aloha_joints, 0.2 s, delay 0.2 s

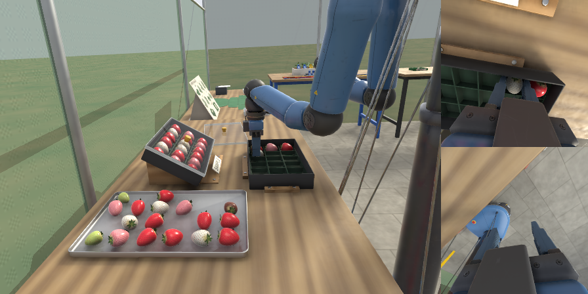R joints 36 -9 123 0 -114 -37, 308 -383 90, 0 0 -100, 1 -100 0, 71. L joints -30 7 96 0 -103 59, 424 19 35, 0 0 -100, 50 -87 0, 36. Torso joints 767. Base. Camera -52 935 421, 54 -77 -34, -83 -55 -5
[-0.520, 0.116, 1.674, -0.001, -1.795, 1.038, 0.38, 0.630, -0.160, 2.155, -0.004, -1.998, -0.637, 0.75, 0.767, 0.000, 0.000, 0.000]

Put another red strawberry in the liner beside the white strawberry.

[-0.517, 0.122, 1.748, -0.001, -1.874, 1.035, 0.38, 0.631, -0.160, 2.155, -0.004, -1.998, -0.637, 0.75, 0.767, 0.000, 0.000, 0.000]
